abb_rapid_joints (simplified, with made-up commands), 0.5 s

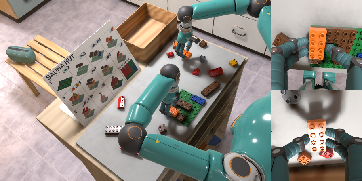R joints 125 70 -93 86 107 -85 -45, 573 -254 927, 0 -1 -100, 8 100 -1, 25, tips 0 -20 145, 12 22 146, -12 23 146. L joints 127 55 -83 111 -75 86 -5, 440 62 925, 0 2 -100, 4 -100 -2, 32, tips 0 25 145, 12 -24 146, -12 -24 146. Torso joints 383. Base. Camera 46 583 1951, 45 -40 -80, -77 -63 -13
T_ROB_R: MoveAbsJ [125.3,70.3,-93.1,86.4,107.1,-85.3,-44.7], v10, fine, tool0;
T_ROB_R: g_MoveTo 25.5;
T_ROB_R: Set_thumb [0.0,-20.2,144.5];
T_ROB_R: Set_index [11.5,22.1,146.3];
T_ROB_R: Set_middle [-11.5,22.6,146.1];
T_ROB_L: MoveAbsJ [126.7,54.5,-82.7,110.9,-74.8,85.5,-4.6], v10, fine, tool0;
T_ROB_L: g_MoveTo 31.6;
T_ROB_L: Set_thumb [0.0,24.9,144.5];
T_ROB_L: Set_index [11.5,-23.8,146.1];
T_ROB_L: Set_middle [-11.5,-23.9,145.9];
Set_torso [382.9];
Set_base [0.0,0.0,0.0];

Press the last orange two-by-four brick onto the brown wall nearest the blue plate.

T_ROB_R: MoveAbsJ [130.4,62.9,-92.2,98.5,109.4,-84.2,-27.2], v300, fine, tool0;
T_ROB_R: g_MoveTo 10.8;
T_ROB_R: Set_thumb [0.0,2.7,133.6];
T_ROB_R: Set_index [11.5,2.1,139.3];
T_ROB_R: Set_middle [-11.5,2.6,139.2];
T_ROB_L: MoveAbsJ [129.4,60.6,-82.4,105.9,-70.9,89.7,-7.7], v150, fine, tool0;
T_ROB_L: g_MoveTo 42.5;
T_ROB_L: Set_thumb [0.0,30.6,145.6];
T_ROB_L: Set_index [11.5,-28.7,146.1];
T_ROB_L: Set_middle [-11.5,-28.9,146.0];
Set_base [-0.1,0.1,0.0];
